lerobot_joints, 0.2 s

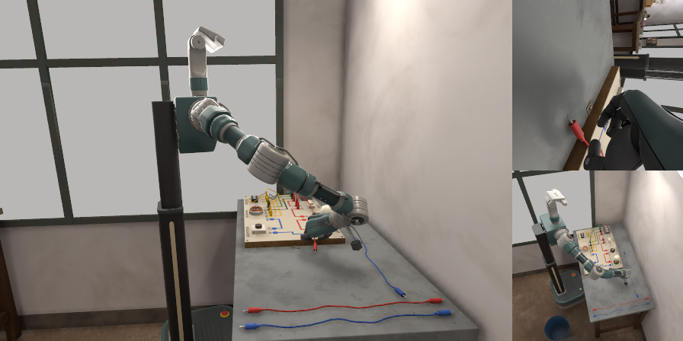R joints 42 61 -69 58 123 -97 163, 397 -353 843, 20 68 -70, -97 24 -4, 10, tips 18 29 107, 18 65 108, 6 43 74, -10 41 66, -21 39 59. Torso joints 789. Base. Camera -75 -1246 1323, 27 94 -22, 96 -28 -2
{"j1.pos": 42.3, "j2.pos": 61.0, "j3.pos": -69.3, "j4.pos": 58.3, "j5.pos": 123.4, "j6.pos": -96.9, "j7.pos": 163.3, "grip.pos": 10, "thumb_x.pos": 17.9, "thumb_y.pos": 29.3, "thumb_z.pos": 106.5, "index_x.pos": 17.6, "index_y.pos": 64.6, "index_z.pos": 108.3, "middle_x.pos": 6.1, "middle_y.pos": 43.2, "middle_z.pos": 73.8, "ring_x.pos": -9.9, "ring_y.pos": 40.6, "ring_z.pos": 66.1, "little_x.pos": -21.4, "little_y.pos": 39.2, "little_z.pos": 59.4, "t1.pos": 788.8, "forward.pos": 0.0, "left.pos": 0.0, "turn_left.pos": 0.0}

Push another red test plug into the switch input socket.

{"j1.pos": 41.7, "j2.pos": 60.5, "j3.pos": -69.0, "j4.pos": 56.7, "j5.pos": 125.2, "j6.pos": -97.2, "j7.pos": 166.0, "grip.pos": 10, "thumb_x.pos": 17.9, "thumb_y.pos": 29.5, "thumb_z.pos": 106.5, "index_x.pos": 17.8, "index_y.pos": 64.8, "index_z.pos": 108.3, "middle_x.pos": 6.0, "middle_y.pos": 43.7, "middle_z.pos": 73.4, "ring_x.pos": -9.9, "ring_y.pos": 40.5, "ring_z.pos": 66.2, "little_x.pos": -20.9, "little_y.pos": 39.1, "little_z.pos": 58.9, "t1.pos": 788.8, "forward.pos": 0.1, "left.pos": -0.1, "turn_left.pos": 0.0}
